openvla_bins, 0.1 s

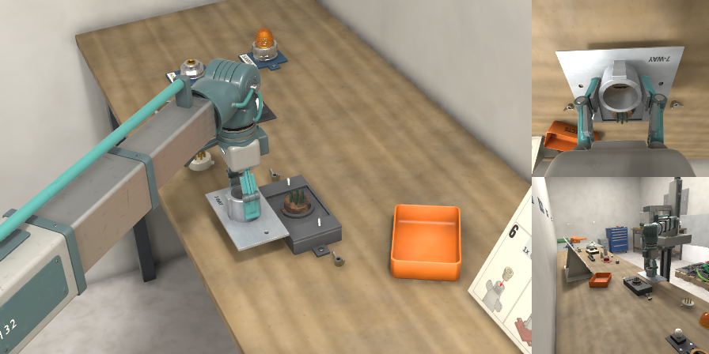R -36 41 1501, 7 82 57, -38 -51 77, 54. Base. Camera 971, -7 -82 -57

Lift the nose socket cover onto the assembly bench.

128 133 132 128 128 128 116 128 128 128
